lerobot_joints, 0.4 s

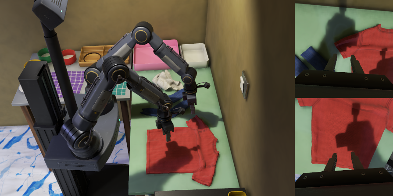R joints -47 52 -27 102 0 37 3, 435 -22 100, 4 -5 -100, 41 -91 6, 40. L joints -8 48 -9 86 -16 41 17, 565 174 100, 12 -6 -99, 7 -100 7, 40. Torso joints 535. Base. Camera 527 -1093 1368, -12 72 -68, 99 11 -6
{"right_j1.pos": -47.1, "right_j2.pos": 52.5, "right_j3.pos": -27.5, "right_j4.pos": 102.1, "right_j5.pos": 0.2, "right_j6.pos": 37.4, "right_j7.pos": 2.7, "right_grip.pos": 37, "left_j1.pos": -8.1, "left_j2.pos": 48.3, "left_j3.pos": -8.8, "left_j4.pos": 85.7, "left_j5.pos": -15.6, "left_j6.pos": 41.0, "left_j7.pos": 16.9, "left_grip.pos": 37, "t1.pos": 535.2, "forward.pos": 0.0, "left.pos": 0.0, "turn_left.pos": 0.0}

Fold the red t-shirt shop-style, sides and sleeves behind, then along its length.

{"right_j1.pos": -56.0, "right_j2.pos": 57.7, "right_j3.pos": -27.0, "right_j4.pos": 102.2, "right_j5.pos": 5.4, "right_j6.pos": 40.4, "right_j7.pos": 16.4, "right_grip.pos": 37, "left_j1.pos": -9.0, "left_j2.pos": 50.7, "left_j3.pos": -12.2, "left_j4.pos": 84.4, "left_j5.pos": -10.3, "left_j6.pos": 40.7, "left_j7.pos": 29.4, "left_grip.pos": 37, "t1.pos": 535.2, "forward.pos": 0.0, "left.pos": 0.0, "turn_left.pos": 0.0}
